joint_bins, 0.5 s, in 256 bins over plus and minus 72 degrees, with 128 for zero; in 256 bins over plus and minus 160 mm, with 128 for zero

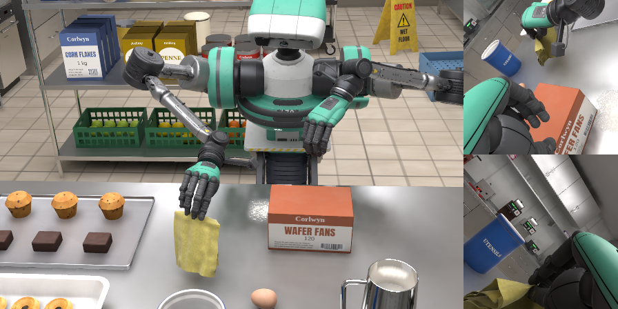R joints -48 138 47 107 10 -58 101, 683 -196 155, 71 -22 -66, 70 12 71, 0, tips 14 37 125, 21 50 126, 4 49 125, -13 47 121, -28 49 109. L joints 109 57 -74 124 88 -67 29, 448 67 200, 10 -10 -99, -73 67 -14, 20, tips 15 -29 124, 21 -64 125, 4 -65 126, -13 -64 122, -27 -67 109. Torso joints 219. Camera 1702 -12 872, -87 -9 -48, -8 100 -4

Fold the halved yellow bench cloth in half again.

153 116 122 142 182 140 92 0 128 128 128 128 128 128 128 128 128 128 128 128 128 128 128 128 128 128 128 128 128 128 53 128 128 128 128 128 128 128 128 128 128 128 128 128 128 128 128
